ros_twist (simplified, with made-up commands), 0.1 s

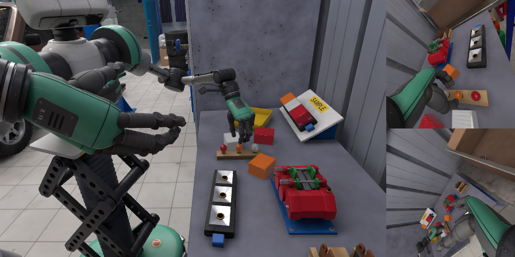R 459 -314 408, 15 98 -14, 78 -20 -60, 96, tips 15 -12 123, 21 106 124, 4 106 125, -13 107 122, -28 104 102. L 499 167 87, 0 0 -100, -72 70 0, 36, tips 15 -21 124, 24 -72 125, 6 -72 125, -10 -40 66, -21 -39 59. Base. Camera 634 -587 513, -33 83 -45, 94 34 -8

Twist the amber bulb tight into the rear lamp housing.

right_twist: {linear: {x: 0.000, y: 0.000, z: 0.000}, angular: {x: 0.00, y: 0.00, z: 0.00}}
right_gripper: {position: 0.096}
right_thumb: {thumb_x: 0.000, thumb_y: 0.000, thumb_z: 0.000}
right_index: {index_x: 0.000, index_y: 0.000, index_z: 0.000}
right_middle: {middle_x: 0.000, middle_y: 0.000, middle_z: 0.000}
right_ring: {ring_x: 0.000, ring_y: 0.000, ring_z: 0.000}
right_little: {little_x: 0.000, little_y: 0.000, little_z: 0.000}
left_twist: {linear: {x: 0.006, y: 0.009, z: -0.053}, angular: {x: 0.00, y: 0.00, z: 0.00}}
left_gripper: {position: 0.036}
left_thumb: {thumb_x: 0.000, thumb_y: 0.000, thumb_z: 0.000}
left_index: {index_x: 0.000, index_y: 0.000, index_z: 0.000}
left_middle: {middle_x: 0.000, middle_y: 0.000, middle_z: 0.000}
left_ring: {ring_x: 0.000, ring_y: 0.000, ring_z: 0.000}
left_little: {little_x: 0.000, little_y: 0.000, little_z: 0.000}
cmd_vel: {linear: {x: 0.000, y: 0.000}, angular: {z: 0.00}}
